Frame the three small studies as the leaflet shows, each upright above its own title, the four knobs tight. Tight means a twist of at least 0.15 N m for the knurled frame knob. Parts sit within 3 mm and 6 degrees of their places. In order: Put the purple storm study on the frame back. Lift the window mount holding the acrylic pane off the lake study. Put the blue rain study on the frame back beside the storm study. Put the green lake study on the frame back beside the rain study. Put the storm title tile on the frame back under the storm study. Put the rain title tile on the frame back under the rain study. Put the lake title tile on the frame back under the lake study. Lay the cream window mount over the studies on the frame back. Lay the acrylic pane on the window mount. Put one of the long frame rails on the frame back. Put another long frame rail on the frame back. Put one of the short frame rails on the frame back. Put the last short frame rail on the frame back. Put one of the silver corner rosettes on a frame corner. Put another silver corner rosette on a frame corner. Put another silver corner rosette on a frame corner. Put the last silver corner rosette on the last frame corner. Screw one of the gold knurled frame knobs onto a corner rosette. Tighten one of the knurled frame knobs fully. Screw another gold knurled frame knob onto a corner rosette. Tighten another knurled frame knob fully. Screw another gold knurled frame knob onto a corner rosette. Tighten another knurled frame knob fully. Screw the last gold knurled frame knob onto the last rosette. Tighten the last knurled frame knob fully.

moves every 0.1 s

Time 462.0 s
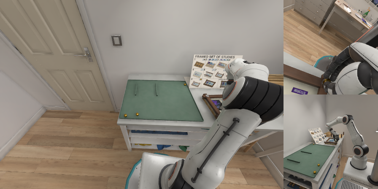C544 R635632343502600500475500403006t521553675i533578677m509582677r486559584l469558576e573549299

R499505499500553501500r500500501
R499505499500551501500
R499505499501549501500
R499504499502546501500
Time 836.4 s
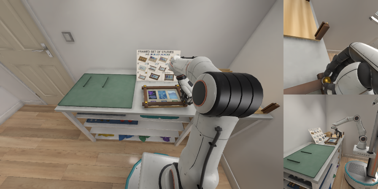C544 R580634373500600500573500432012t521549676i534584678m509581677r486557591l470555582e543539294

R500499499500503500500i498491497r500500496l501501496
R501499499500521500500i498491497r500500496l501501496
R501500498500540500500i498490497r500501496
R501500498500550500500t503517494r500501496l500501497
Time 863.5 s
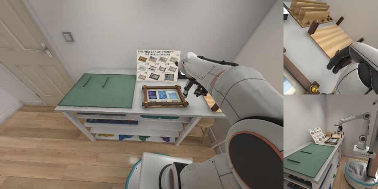C544 R585617371500600499597500526069t521521677i534612678m509612678r486557593l470556584e540532257

R504491497501469500500
R504491497501469501500
R504492498501471501500
R504492498502474500500
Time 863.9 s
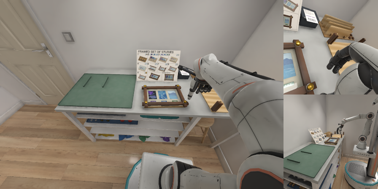C544 R586613370500600499570501571069t521521677i534612678m509612678r486557593l470556584e537533247

R504493498502476500500
R504493498501477501500
R504494499501478501500
R504494499501478501500
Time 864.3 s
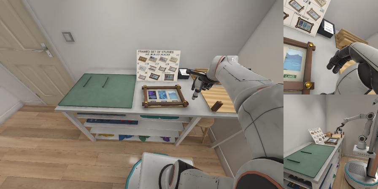C544 R587611370501600500540500591069t521521677i534612678m509612678r486557593l470556584e534533246

R504494499500477501500
R504493499500476501500
R504493499500475502500
R504493499501474502500
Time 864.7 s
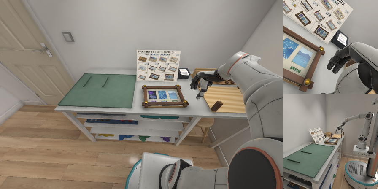C544 R589608369501600500505500600069t521521677i534612678m509612678r486557593l470556584e536532252

R504493499501473502500
R504493499500474501500
R503495499499480501500
R501497499499487502500
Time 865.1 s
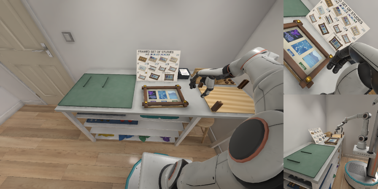C544 R590605369502600501468500595069t521521677i534612678m509612678r486557593l470556584e541532259

R501498499499493502500
hold
R500500500
R500500500500500500500
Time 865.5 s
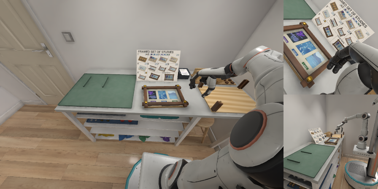C544 R590605369500600500462500593069t521521677i534612678m509612678r486557593l470556584e543532262

hold
hold
hold
hold
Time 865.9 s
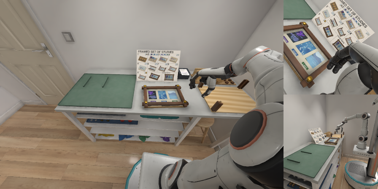C544 R590605369500600500462500593069t521521677i534612678m509612678r486557593l470556584e543532262

hold
hold
hold
hold
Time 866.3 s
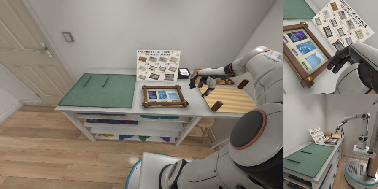C544 R590605369500600500462500593069t521521677i534612678m509612678r486557593l470556584e543532262

done
